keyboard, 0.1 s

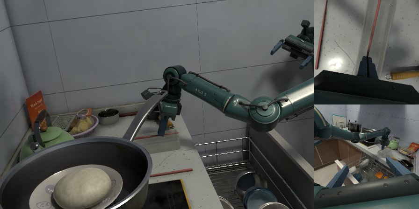R 459 365 1254, -68 24 -69, -72 -39 58, 110. L -41 519 1045, -31 95 0, -8 -2 100, 4. Camera 1385, -4 37 93, 99 11 0

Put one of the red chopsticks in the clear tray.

L> a3 f1 w8 x3
